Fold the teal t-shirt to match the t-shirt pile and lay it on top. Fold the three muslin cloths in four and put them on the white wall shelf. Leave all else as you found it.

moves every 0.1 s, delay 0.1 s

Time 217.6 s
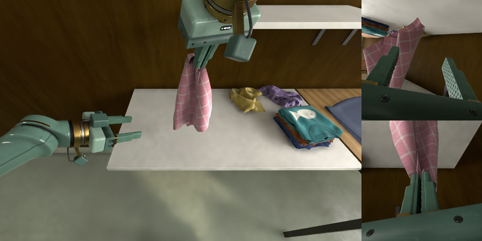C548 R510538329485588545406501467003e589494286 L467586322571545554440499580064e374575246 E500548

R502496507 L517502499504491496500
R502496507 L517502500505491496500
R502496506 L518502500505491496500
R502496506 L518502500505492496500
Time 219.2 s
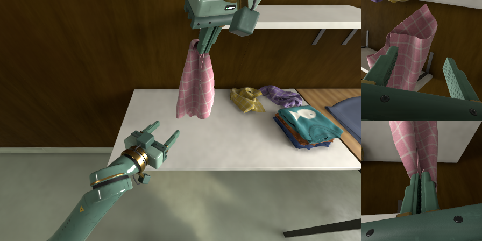C548 R513534338485588545406501467003e588495288 L490588324550518585414500551067e418613232 E500548

hold
hold
hold
hold
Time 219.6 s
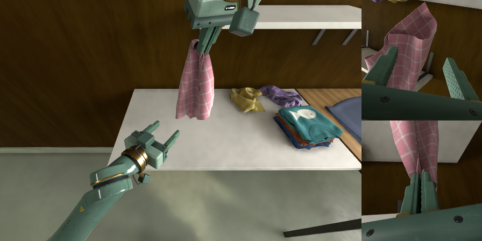C548 R513534338485588545406501467003e588495288 L490588324550518585414500551067e418613232 E500548

hold
hold
hold
hold
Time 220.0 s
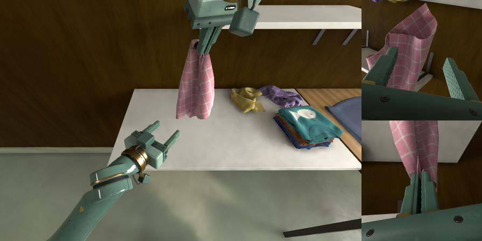C548 R513534338485588545406501467003e588495288 L490588324550518585414500551067e418613232 E500548

hold
hold
hold
hold
hold
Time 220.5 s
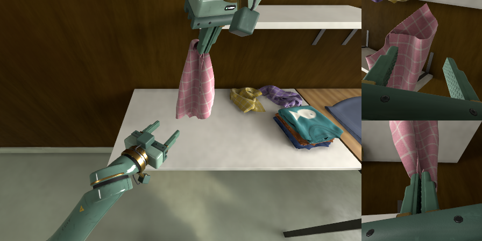C548 R513534338485588545406501467003e588495288 L490588324550518585414500551067e418613232 E500548

hold
hold
hold
hold
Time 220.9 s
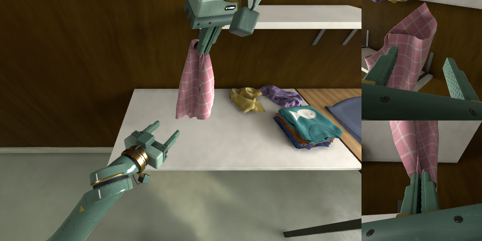C548 R513534338485588545406501467003e588495288 L490588324550518585414500551067e418613232 E500548

hold
hold
hold
hold
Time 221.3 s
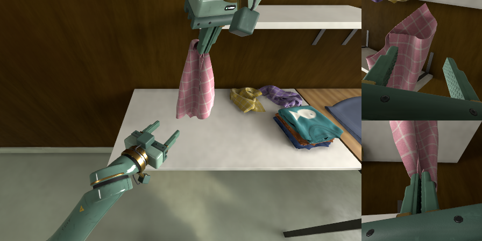C548 R513534338485588545406501467003e588495288 L490588324550518585414500551067e418613232 E500548

hold
L497500500500503500500
L493500501500506500506
L489499502499510500500
L488499503499513501510
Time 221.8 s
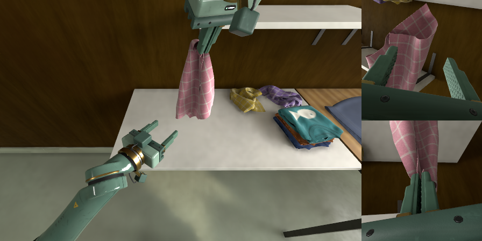C548 R513534338485588545406501467003e588496288 L488589325556518581418500557073e409609235 E500548

L488499504499514501500
L489499505500515501504
L492498505500515500500
L494498506499515500504
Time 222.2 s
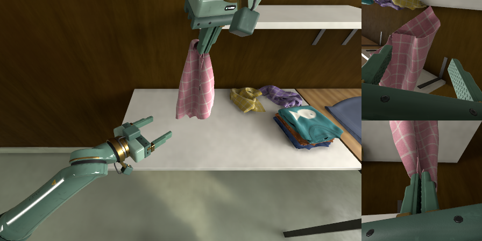C548 R513534338485588545406501467003e588495288 L484588326572519567432500573082e390595246 E500548

L496499507499515501500
L497499507499515501500
L499499507500513501500
L500499508500510501500e490462526
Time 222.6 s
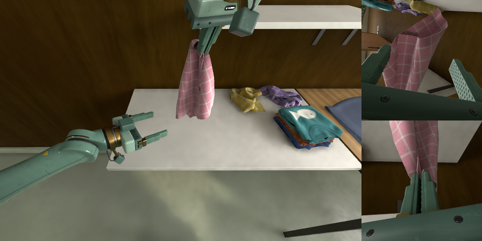C548 R513534338485588545406501467003e588495287 L483588329584521551448500585086e379575259 E500548

L502499507500509501500e497470523
L502500510499509502503e502481519
L504499515499511502500e510501515
L508498515499514501500e518517514
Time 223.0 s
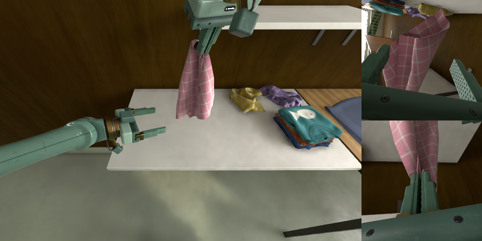C548 R513534338485588545406501467003e588496288 L484589335589523539460500592089e380569267 E500548

L509497514499515500500e521518516
L509497513500514500503e521511518
L510498510500513500500
L510499507500510501500
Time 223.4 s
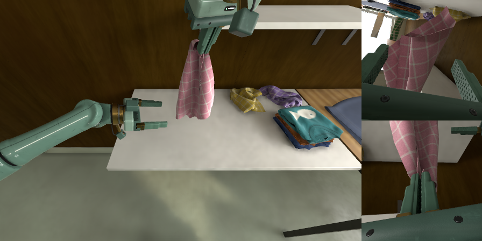C548 R513534338485588545406501467003e588496288 L487588340595523520479500598092e388574274 E500548

L511500505
L512501503
L513502502
L513503503
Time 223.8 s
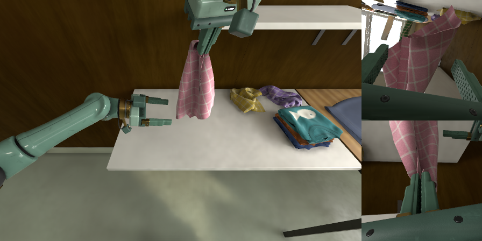C548 R513534338485588545406501467003e588496288 L492588342596524516484500599092e393575278 E500548

L515504503
L517504501
L518505500500500500500
L516504501
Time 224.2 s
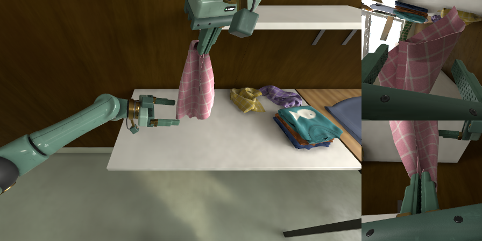C548 R513534338485588545406501467003e588496288 L499590343596524516483500599092e397577281 E500548

L513504500
L508502500
L504501499
hold
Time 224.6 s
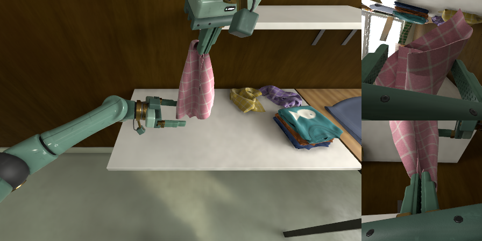C548 R513534338485588545406501467003e588496288 L503591343596524516483500599092e400578282 E500548

hold
hold
L495498498500497500500
L491497495500494500496
L486497492500491500500
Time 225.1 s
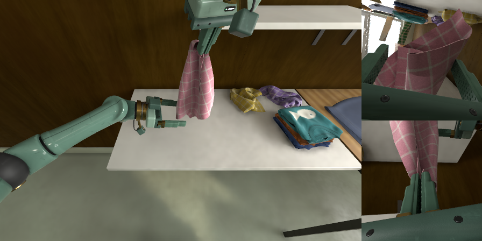C548 R513534338485588545406501467003e588496288 L502591343595524519481500598092e397577280 E500548

L484496491501489499495e475488487
L484496491501487499500
L487497493501487500497
L491499495500489500500e486477500
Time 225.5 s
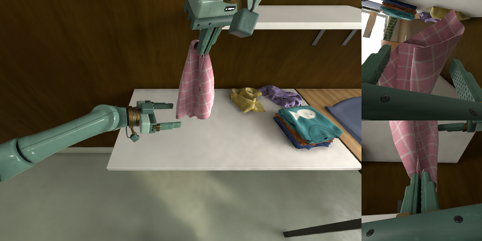C548 R513534338485588545406501467003e588496288 L496590339591524535464500593083e387569276 E500548

L497497496500493499500e493485501
L503497494500496498500e499508494
L502497495500495499493e504531483
L500500496500491500500
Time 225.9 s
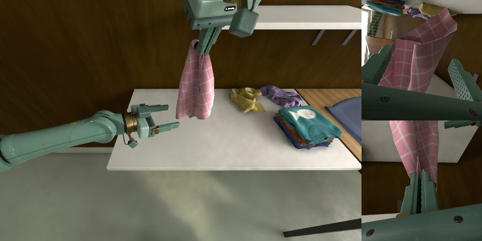C548 R513534338485588545406501467003e588496288 L495589337587522543456500590075e386571273 E500548

L499500498501486500493
L501500499501484500500
L503499499501483499493
L504499499501484499500
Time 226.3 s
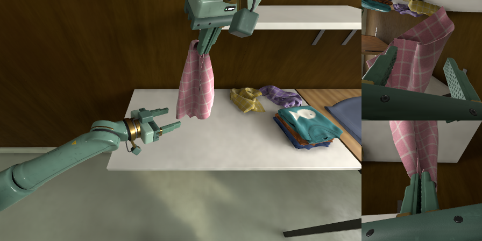C548 R513534338485588545406501467003e588496288 L495589337578522559440500580061e395592262 E500548

L504500499500485499500
L505500501500490500500
L507501504500495500500
L508501507
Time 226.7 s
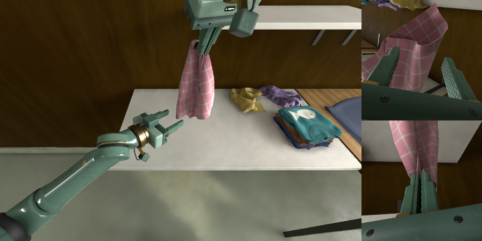C548 R513534338485588545406501467003e588496288 L496589337567521572427500568062e406602257 E500548

L509502508
L508502508
L506502507
L504501504
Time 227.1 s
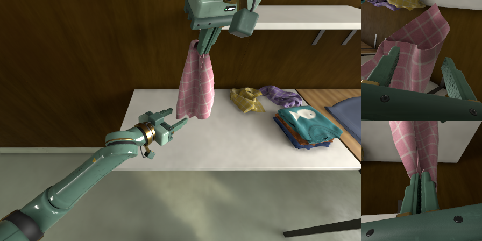C548 R513534338485588545406501467003e588496288 L499590341566521572426500568062e409602259 E500548

hold
hold
hold
L500499499500500500460
L500499499500500500460
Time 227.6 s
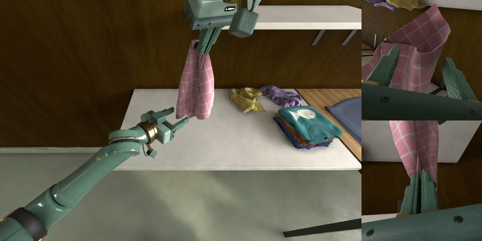C548 R513534338485588545406501467003e588496288 L500590341566521572426500568062e410602260 E500548

L500499499500500500460
L500500500501500500490
L500500500501500500493
L500500499500500500493
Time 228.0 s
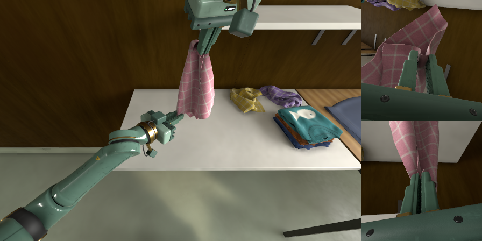C548 R513534338485588545406501467003e588496288 L500590341566520572426500568005e410603259 E500548

L500499499
L500499500500500500495
hold
hold
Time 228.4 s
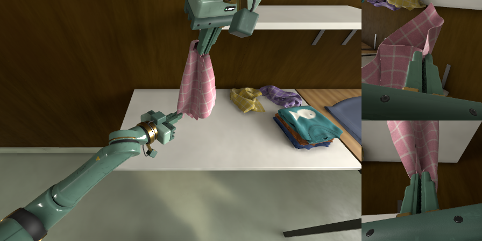C548 R513534338485588545406501467003e588496288 L500590341566521572426500568003e410603259 E500548

hold
hold
hold
hold
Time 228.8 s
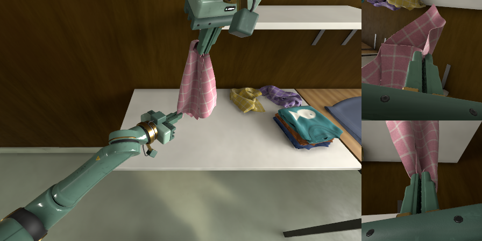C548 R513534338485588545406501467003e588496288 L500590341566521572426500568003e410603259 E500548

hold
hold
hold
hold
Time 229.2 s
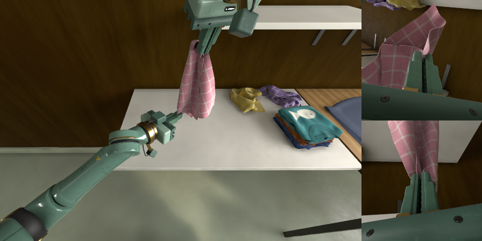C548 R513534338485588545406501467003e588496288 L500590341566521572426500568003e410603259 E500548

hold
hold
hold
hold
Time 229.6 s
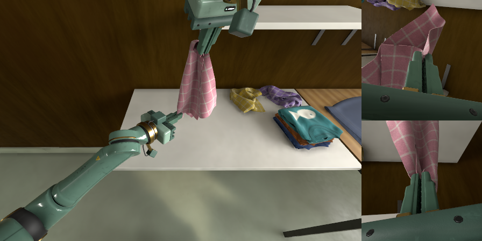C548 R513534338485588545406501467003e588496288 L500590341566521572426500568003e410603259 E500548

hold
hold
hold
hold
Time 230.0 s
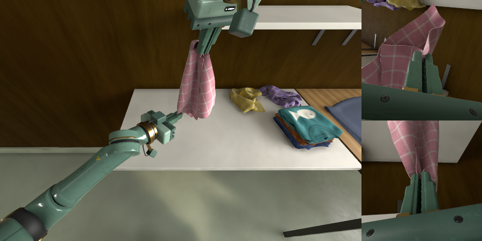C548 R513534338485588545406501467003e588496288 L500590341566521572426500568003e410603259 E500548

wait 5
R502500500501498500500 L496499497499501502500
R505501500502495500500 L492498496499502504500
R508502501502491499500 L488496494499503506500
R509503501503488498500 L485495493499503507500
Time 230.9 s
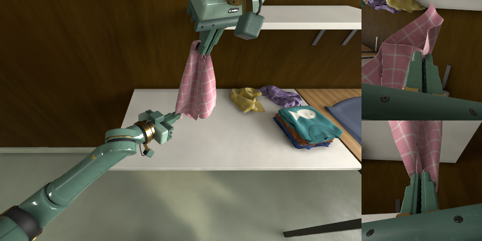C548 R514535338482587545408502460003e591498288 L497590340567525570428497569003e405600261 E500548

R510504501503486498500 L484494492498503508500
R510504501503486499500 L484494492498504508500
R509505502503487499500 L485493492498504509500
R508506502503487498500 L485493492498504509500
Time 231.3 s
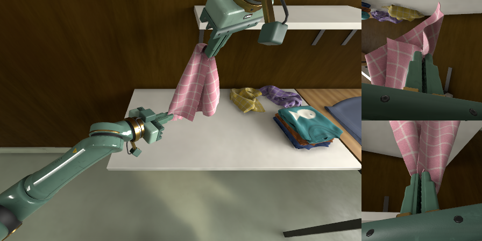C548 R518536339475586545418506443003e598504288 L491587337567534566432491573003e396592263 E500548

R508507501503486498500 L485492492498504508500
R509507501503486498500 L485491493498504508500
R509508501503487499500 L486489493499504509500
R507509501503487499500 L486489492499504509500
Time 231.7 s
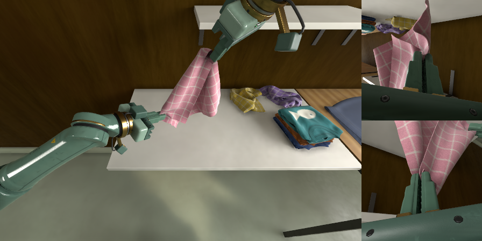C548 R522540340469585543431511429003e604511287 L485584333565544562438484577003e389583266 E500548

R506510501503486498500 L487489492498504508500
R506509501504486498500 L488488492498504508500
R506510501503486499500 L489488493498504508500
R505511501503486499500 L489487493498504509500
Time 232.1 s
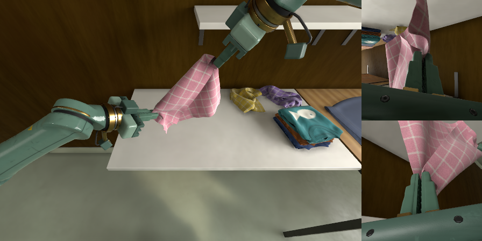C548 R525544340462584540447516417003e608518287 L479580330563553557444479581003e384574268 E500548

R505512501503487498500 L489487493498504509500
R504512500504487498500 L490486493498504508500
R503512500503486498500 L491486493498504508500
R503512500503486499500 L492485493498504508500
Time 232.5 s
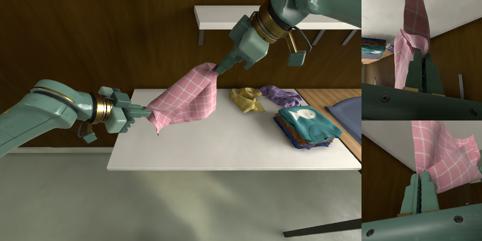C548 R526549341457583536465521409003e610524287 L475574327559562552452475584003e381565271 E500548

R502513500503487499500 L492485493498504509500
R500513499503487499500 L493485493498504509500
R499513499504486498500 L494485494499504508500
R500513499504486498500 L495485494498504508500
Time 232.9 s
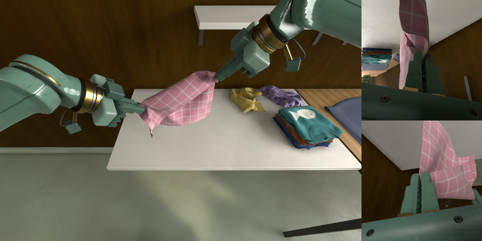C548 R526555341452582530484526405003e612530287 L472568325554570548460471587003e380557274 E500548

R500514499503487498500 L495485494498504509500
R499513499503487499500 L496484494498504508500
R498511499502489499500 L497487496499503507500
R498508499502492499500 L498491497499503505500
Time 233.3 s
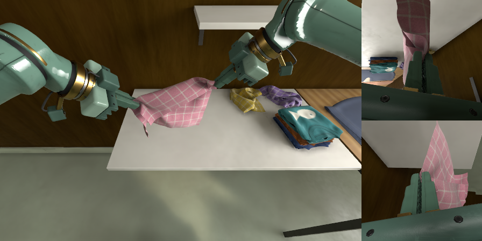C548 R526560341449582525502530405003e612535287 L470563323548577543468469590003e381550278 E500548

L499495498
hold
R500499499500500500500
hold
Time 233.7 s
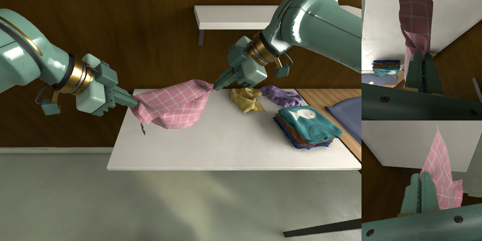C548 R526561341448582524505531405003e611536287 L470561322547578542470469590003e382549279 E500548

hold
hold
hold
hold
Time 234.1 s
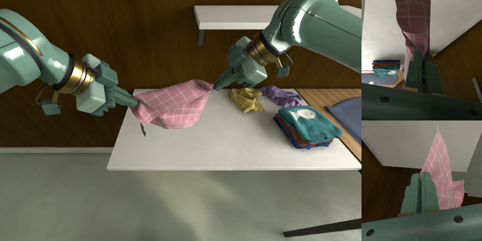C548 R526561341448582524505531405003e611536287 L470562322547578542470469590003e382549279 E500548

hold
hold
hold
hold
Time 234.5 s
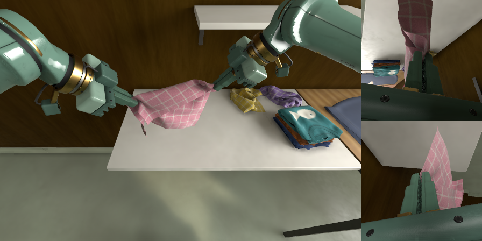C548 R526561341448582524505531405003e611536287 L470562322547578542470469590003e382549279 E500548

hold
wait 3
R500499497500501499500 L500501499500501499500
R500498494500503499500 L500504499500503498500
R499496490500505498500 L499507499501506497500
